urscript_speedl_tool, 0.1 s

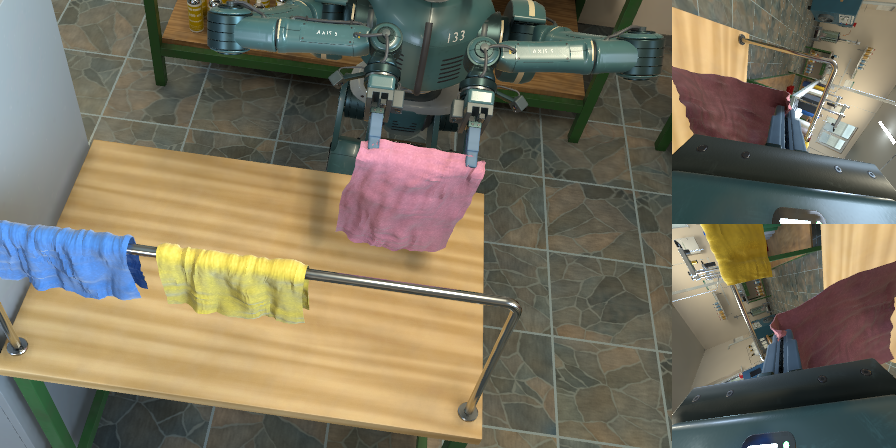R 140 1033 976, -10 42 -90, 5 91 41, 2. L 318 1039 958, -10 43 -90, -6 -90 -42, 2. Base. Camera 2210, 6 79 61, 100 -7 0

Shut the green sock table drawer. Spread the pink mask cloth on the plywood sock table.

speedl(in_tool([0.000, 0.000, 0.000, 0.00, 0.00, 0.00]), a=5) # right
rq_move(242) # right
speedl(in_tool([0.000, 0.000, 0.000, 0.00, 0.00, 0.00]), a=5) # left
rq_move(252) # left
set_base([0.000, 0.000, 0.00])
